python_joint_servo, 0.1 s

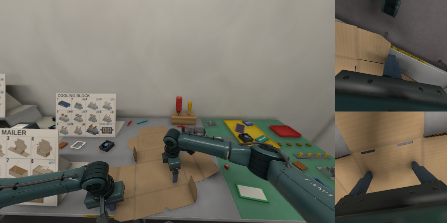R joints 67 14 -86 83 68 -86 -35, 457 -18 15, 0 -1 -100, -97 -23 0, 100. L joints 56 59 -86 130 60 -83 85, 304 213 12, 1 2 -100, -22 97 1, 0. Torso joints 392. Base. Camera 116 1 545, 87 1 -50, 1 -100 0
right.servo_j([1.175, 0.253, -1.498, 1.448, 1.193, -1.503, -0.610])
right.gripper.move(0.100)
left.servo_j([0.985, 1.036, -1.503, 2.264, 1.053, -1.443, 1.479])
left.gripper.move(0.000)
torso.move(0.392)
base.move(0.000, 0.000, 0.000)

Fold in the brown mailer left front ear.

right.servo_j([1.152, 0.248, -1.514, 1.426, 1.176, -1.471, -0.619])
left.servo_j([0.988, 1.023, -1.497, 2.262, 1.059, -1.437, 1.485])
torso.move(0.390)
